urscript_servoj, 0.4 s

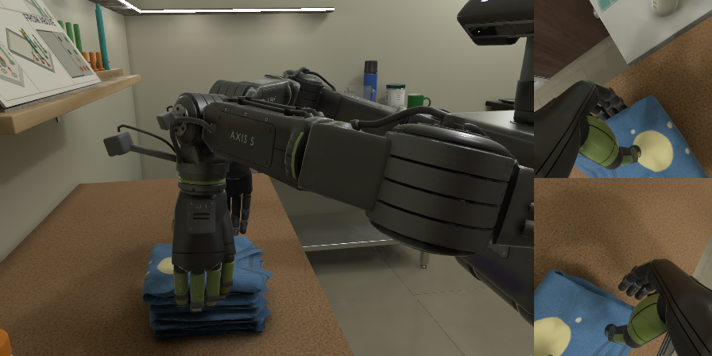R joints 111 25 -98 88 -80 96 -27, 509 -85 892, 9 48 -87, 1 -88 -48, 52, tips 15 13 125, 21 80 126, 4 80 125, -12 81 122, -28 83 109. L joints 107 16 -96 73 98 -96 150, 556 45 889, 12 -51 -85, 1 -86 51, 51, tips 15 -14 124, 21 -79 125, 4 -80 125, -13 -80 121, -28 -82 109. Torso joints 240. Base. Camera 506 573 1187, -12 -95 -29, -99 13 -2
servoj([1.9299, 0.4368, -1.7156, 1.5350, -1.3881, 1.6807, -0.4644]) # right
rq_move(116) # right
set_thumb([0.015, 0.013, 0.125]) # right
set_index([0.021, 0.080, 0.126]) # right
set_middle([0.004, 0.080, 0.125]) # right
set_ring([-0.012, 0.081, 0.122]) # right
set_little([-0.028, 0.083, 0.109]) # right
servoj([1.8617, 0.2757, -1.6740, 1.2656, 1.7048, -1.6737, 2.6167]) # left
rq_move(120) # left
set_thumb([0.015, -0.014, 0.124]) # left
set_index([0.021, -0.079, 0.125]) # left
set_middle([0.004, -0.080, 0.125]) # left
set_ring([-0.013, -0.080, 0.121]) # left
set_little([-0.028, -0.082, 0.109]) # left
set_torso([0.240])
set_base([0.000, 0.000, 0.0000])

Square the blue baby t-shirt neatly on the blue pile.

servoj([1.9215, 0.4166, -1.7178, 1.4769, -1.3974, 1.6810, -0.5026]) # right
rq_move(114) # right
set_thumb([0.015, 0.012, 0.124]) # right
set_ring([-0.012, 0.082, 0.122]) # right
set_little([-0.028, 0.084, 0.109]) # right
rq_move(121) # left
set_index([0.021, -0.080, 0.125]) # left
set_middle([0.004, -0.079, 0.125]) # left
set_ring([-0.012, -0.080, 0.121]) # left
